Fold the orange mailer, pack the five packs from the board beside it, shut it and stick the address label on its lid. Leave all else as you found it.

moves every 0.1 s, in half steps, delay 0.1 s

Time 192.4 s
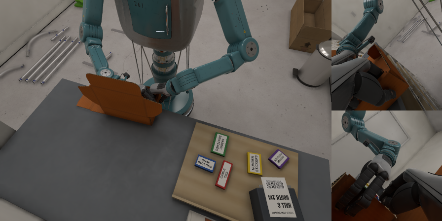C557 R481660360559571461564430469000t514549621i520551624m506550625e406636448 L486672373489599497594510468003t517462624i522444625m504444625e573628401

R498458500508498515500t501477504i500516501m499516500
R496480501514498523500t500474505i497518502
R494494501517498529500i499514501m500513501
R492498500520498530500i499506501e468438454
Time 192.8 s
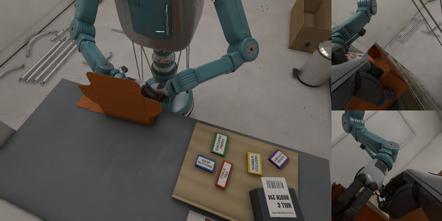C557 R481654360551579466571438466015t515533624i522563625m504563625e400629443 L486672373489599497594509468003t517462624i522444625m505444625e573628401

R492500502520500530500i499502500
R492502500520500530500 Lt504464480
R492500502520498530500
R494500501518498531500
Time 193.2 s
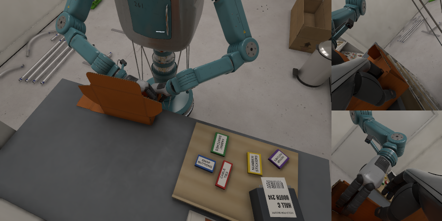C557 R479654361533592477582461459030t515524625i521569625m504569625e395617434 L486672373489599497594509468003t517462624i522444625m505444625e573628401

R494500501518498531500
R494500499517500529500
R496500499511500518500
R498500500
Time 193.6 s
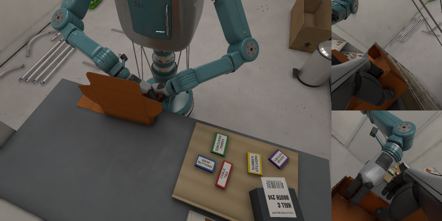C557 R476655362512599490589485457030t515524625i521569625m504569625e399609426 L486672373489599497594509468003t517462624i522444625m504444625e573628401

R500500500502500501500
hold
hold
R500500500
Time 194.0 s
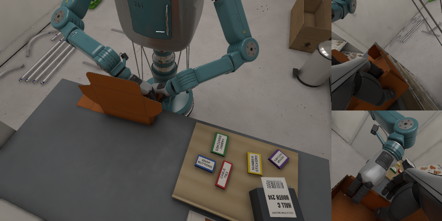C557 R476655362508599493589489456030t515524625i521569625m504569625e400608425 L486672373489599497594509468003t516462624i522444625m504444625e573628401

R500502500
R498514500
R498528500
R498530500
R500526500
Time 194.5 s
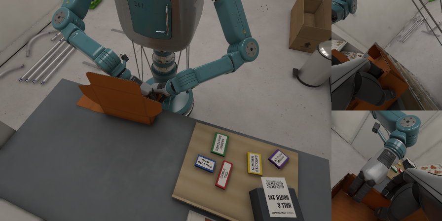C557 R476657362508599492589489456030t515524625i521569625m504569625e400609426 L486672373489599497594509468003t516462624i522444625m504444625e573628401

R499524502
R497530503i500502501
R497532503
hold
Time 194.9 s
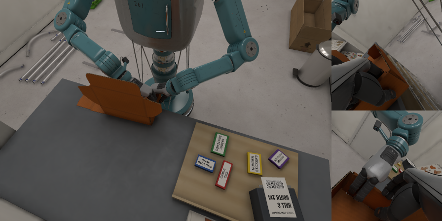C557 R476659361510599491589487456029t515524625i521567624m504569625e400611426 L486672373489599496594509468003t516462624i522444625m504444625e573628401

Ri500504502
hold
Ri500505502 Lt503466482i497524487
Ri500506502 Lt502472487i498520491m500510495
Lt501478491i498516493m500508496
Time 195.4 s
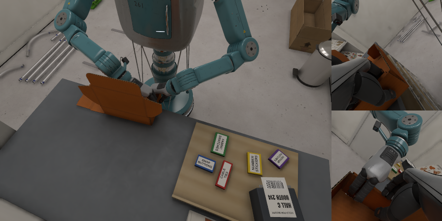C557 R477659361511599491589486456029t515524625i521567625m504569625e400611426 L486672373489599496594509468003t516462624i522444625m504444625e573628401

Ri501507502 Lt501481493i499514494m500507497
Ri501507502 Lt501484494i501513495m500506497
Ri501508502 Lt501485494i500512495
Lt501486495i500511495m501505497
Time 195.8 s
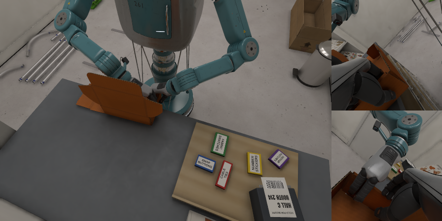C557 R477659361511599491589486456030t515524625i521568625m504569625e400611426 L486672373489599496594509468004t515463624i521444625m503444625e573628401

Lt501487496i499510496m501504498
Li499509497
Ri500504502 Lt500489497i500506498m500502499
Lt500495499i500502499m500501500
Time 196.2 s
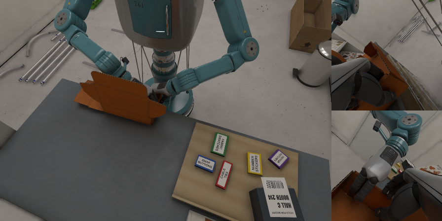C557 R477659361512599491589486456032t515524625i521573626m504569625e400611427 L487672373489599496594509468005t515464625i521445625m504445624e574628401

Ri500500501 Lt500499500i500499500m500499500
Ri500496500 Lt500500499i500498500m500498500
Ri500493499 Lt500500499i500497500m500497500
Ri499490499 Lt500499499i500496500m500496500
